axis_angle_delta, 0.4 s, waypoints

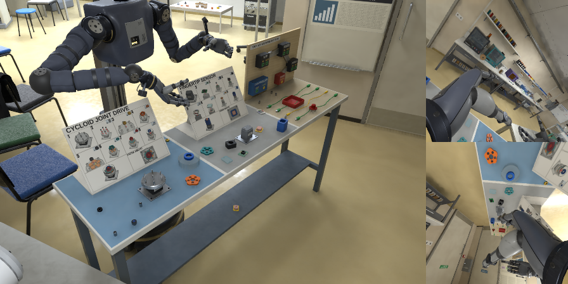R 513 -172 389, 75 67 3, -12 19 -97, 96, tips 15 -12 123, 21 106 124, 4 106 125, -13 107 122, -28 104 102. L 461 166 464, 35 -93 -7, -94 -35 -6, 96, tips 15 12 123, 21 -106 124, 4 -106 125, -13 -107 122, -28 -104 102. Base. Camera 1218 -1165 963, -42 72 -56, 86 51 1

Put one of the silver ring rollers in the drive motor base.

right position: 1.2 -3.7 -6.1; rotation: 0.63 0.62 -0.46 64.8; thumb: 0.0 0.0 0.0; middle: 0.0 0.0 0.0; ring: 0.0 0.0 0.0
left position: 0.0 0.0 0.0
